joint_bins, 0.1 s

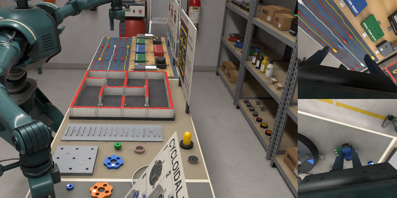R joints 66 82 -69 36 -89 85 -73, 300 -764 882, 0 0 -100, -45 89 0, 23. L joints 100 81 -81 103 -84 109 -122, 386 438 1037, 0 0 -100, 57 -82 0, 110. Torso joints 357. Base. Camera 532 -1289 1448, 3 89 -45, 100 -2 3

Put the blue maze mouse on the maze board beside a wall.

137 129 131 130 119 137 129 0 128 128 128 128 128 128 128 255 128 128 128 128
